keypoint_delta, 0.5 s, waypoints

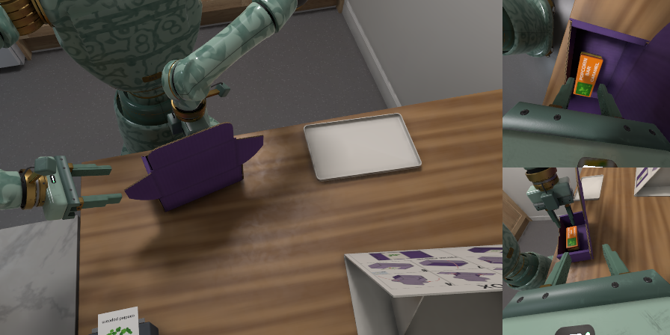R -288 680 367, 73 57 37, 45 -1 -89, 60. L -149 766 516, -9 100 -3, 43 1 -90, 44. Base. Camera 876, -1 86 51, 100 2 0

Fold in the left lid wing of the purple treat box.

R501500500499501500499501500 L661500579368444464387444425 B500500500
